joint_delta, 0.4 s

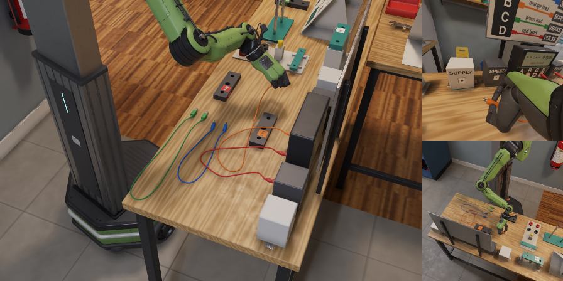R joints -23 50 100 -76 135, 336 -550 64, 38 -16 -91, -28 -96 5, 1, tips 17 35 106, 19 57 107, 7 44 64, -10 42 56. Torso joints 799. Base. Camera -778 -1167 1042, 54 45 -71, 64 -77 0

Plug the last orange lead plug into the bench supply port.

R599436478377516499t500503499i500497498m500500500r500500500 B500500500
